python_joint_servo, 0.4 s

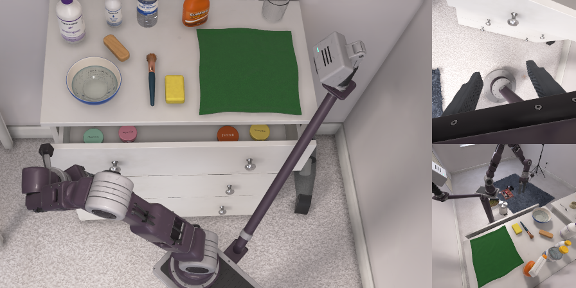R joints -37 28 -9 114 -19 51 62, 441 50 1006, -2 -38 -93, -34 -87 36, 72. Camera -34 312 2328, 22 -40 -89, -75 -65 11
arm.servo_j([-0.643, 0.490, -0.151, 1.993, -0.334, 0.899, 1.089])
arm.gripper.move(0.072)

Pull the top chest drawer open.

arm.servo_j([-0.655, 0.815, -0.288, 1.939, -0.423, 0.777, 1.320])
arm.gripper.move(0.068)
